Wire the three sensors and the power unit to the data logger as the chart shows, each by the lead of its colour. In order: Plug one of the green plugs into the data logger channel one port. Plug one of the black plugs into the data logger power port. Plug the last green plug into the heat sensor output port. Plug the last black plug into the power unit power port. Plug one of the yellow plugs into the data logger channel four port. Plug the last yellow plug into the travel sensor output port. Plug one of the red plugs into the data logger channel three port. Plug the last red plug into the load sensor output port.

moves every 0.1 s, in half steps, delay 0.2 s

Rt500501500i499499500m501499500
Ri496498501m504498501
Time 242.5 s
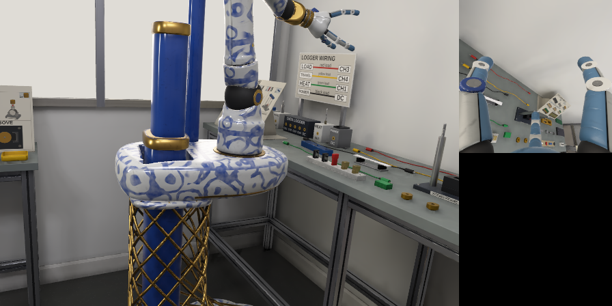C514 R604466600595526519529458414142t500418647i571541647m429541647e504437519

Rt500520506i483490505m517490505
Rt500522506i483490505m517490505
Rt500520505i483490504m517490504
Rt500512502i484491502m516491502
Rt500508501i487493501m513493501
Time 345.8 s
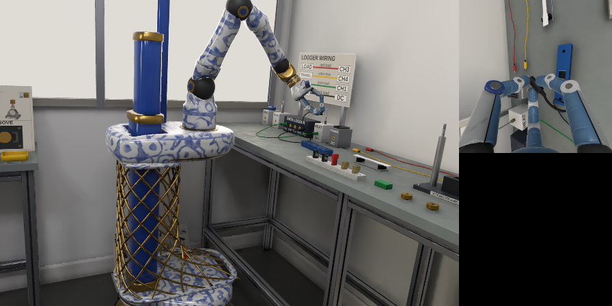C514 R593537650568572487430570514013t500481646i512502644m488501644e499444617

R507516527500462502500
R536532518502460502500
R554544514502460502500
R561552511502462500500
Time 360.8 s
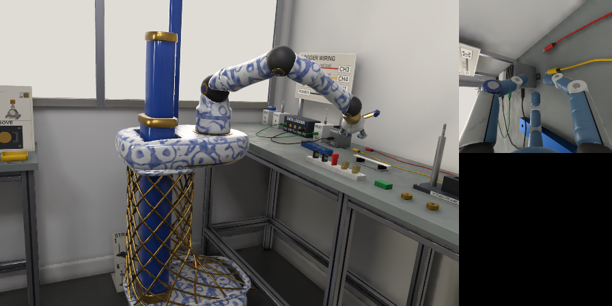C514 R639558636533549580481587454030t500477647i520512646m480512646e548495565

R526522489490466502500
R525520491492470501500
R521518492494476501500
R511512496496484501500
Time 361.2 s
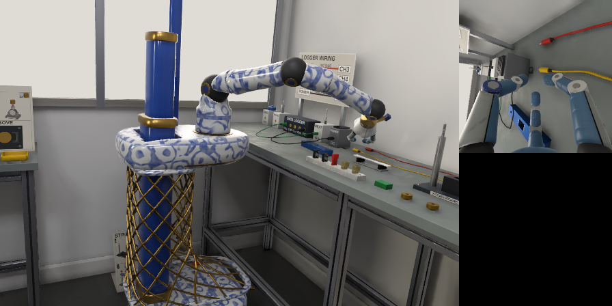C514 R643563633511555583493583445030t500477647i520512646m480512646e561505576

R506506499498492500500
R502502500498496498500
hold
R502500500500500500500
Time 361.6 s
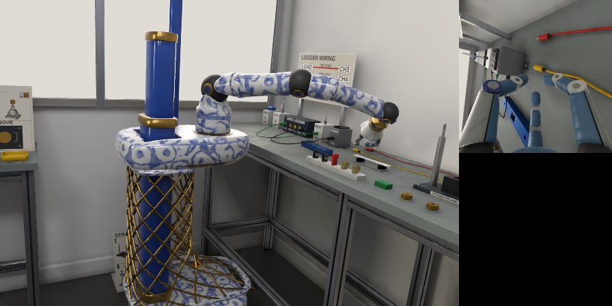C514 R646565632502557582498582443030t500477647i520512646m480512646e565511582

hold
hold
hold
R501508516
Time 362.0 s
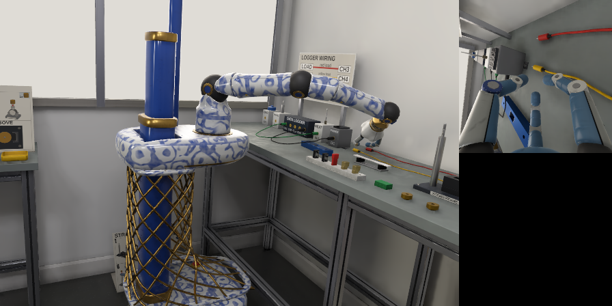C514 R646565632502557582498582443030t500477647i520512646m480512646e565511583

R502516532
R505522548
R506526554
R503530550
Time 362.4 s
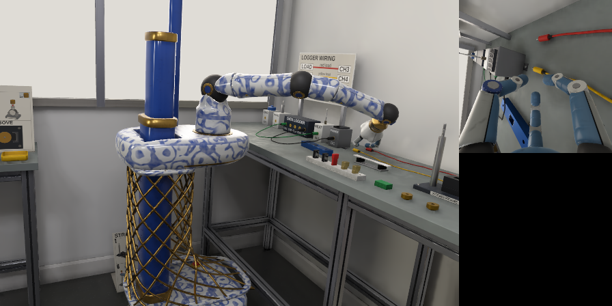C514 R646568637502557582498582443030t500477647i520512646m480512646e566512585

R500530545
R499526529
R499524516
R499520504
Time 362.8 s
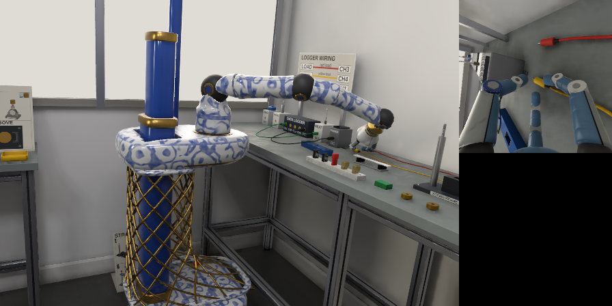C514 R647574647502557582498582443030t500477647i520512646m480512646e568515589

R500514500
hold
Ri501504501m500504501
Ri501506502
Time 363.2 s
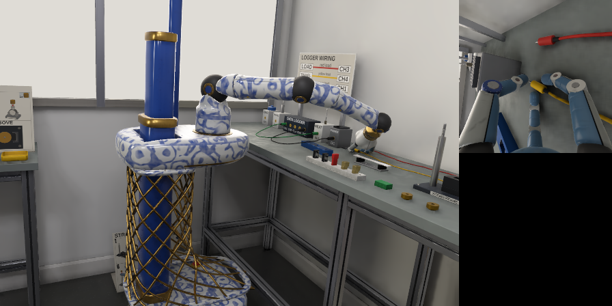C514 R647577648502557582499582443027t500477647i519507646m480508645e569516589

Ri501507502m500506502
Rt500503500i491499501m509499501
Ri487496496m512497498
Rt500503500
Ri495500498m504501499
Ri495502500m503504500
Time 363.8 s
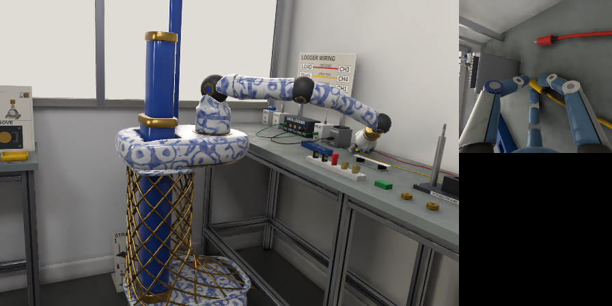C514 R647577648502557582499582443016t500480647i512504645m486504646e569516589

hold
Ri494502500m502505501
Ri495501499m502504501
Ri496502499m501504501
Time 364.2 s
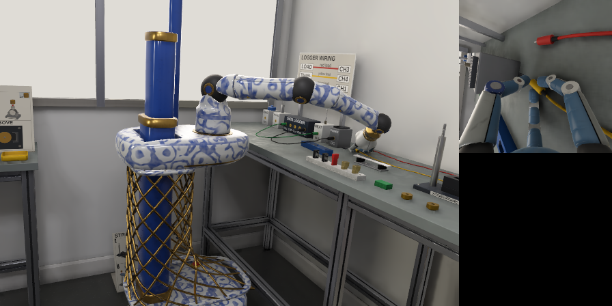C514 R647577648502557582499582443016t500481647i512505646m485505646e569516589

hold
Ri495502500m500505501
Rm499505501
hold
R498504500i496502500m498505501
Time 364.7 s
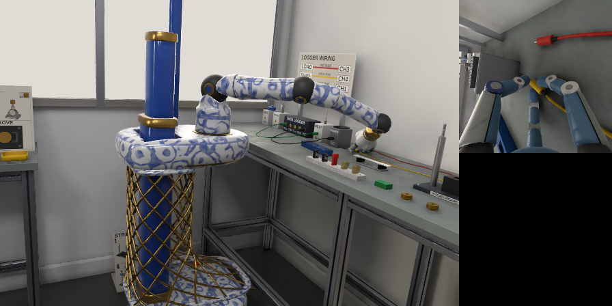C514 R647577648502557582499582443016t500481647i512505646m485505647e569516589

Ri491496496m511498499
Ri485493491m517495492
hold
Ri486496492m515498492
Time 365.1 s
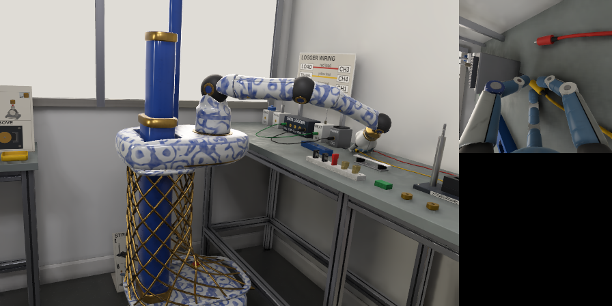C514 R647577648502557582498582443014t500481647i510503646m485503647e569516589

Ri486498493
Ri486499494
hold
Rm514499493
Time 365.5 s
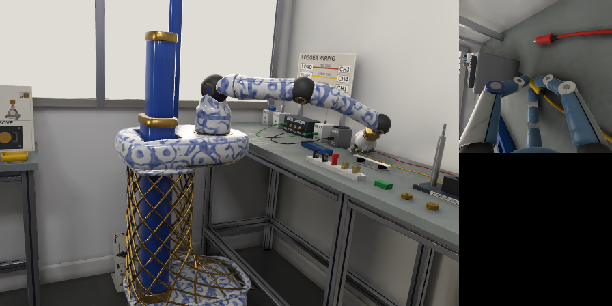C514 R647578648502557582498582443013t500481647i510501645m486502646e569517589

hold
hold
R500494500
R500486500e497496494
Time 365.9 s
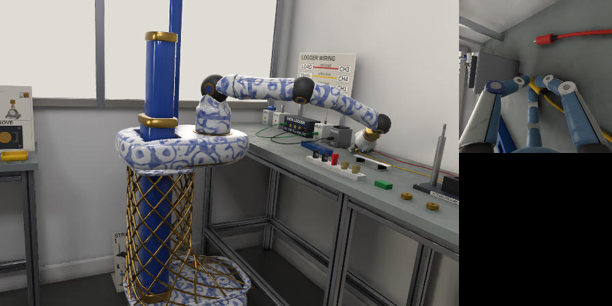C514 R647578648502557582498582443014t500481647i510501645m485502646e569517589

R499474496e494488491
R500464492e495482493
R499460486
R499462484
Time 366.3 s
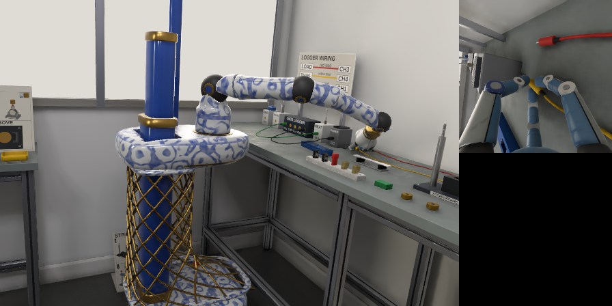C514 R647574647502557582498582443014t500481647i510501645m485502646e568514587

R500476490
R501490496
hold
R500500500
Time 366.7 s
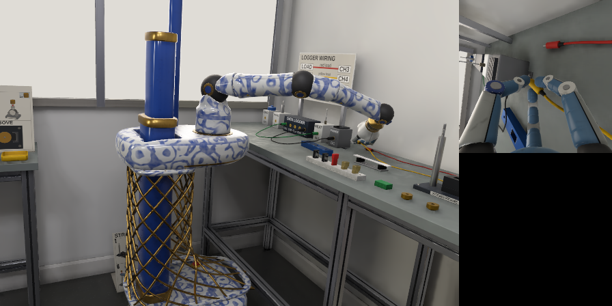C514 R647568645502557582498582443014t500481647i510501645m485502646e567511587

R498496502
R494478509500502500500
R487456519500504498500
R477434531500504498500
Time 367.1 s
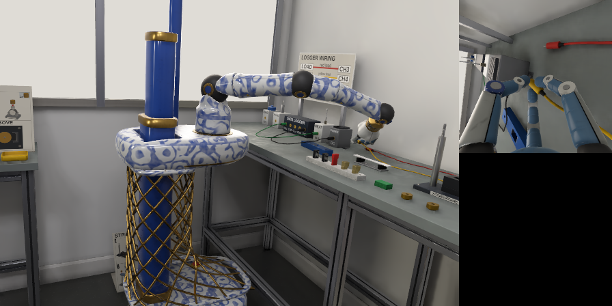C514 R647567645502557582498582443014t500481647i510502645m485502646e567509586

R471422540500506498500
R461424554500508498500
R455436564499510496500e461426485
R449446573499512496500
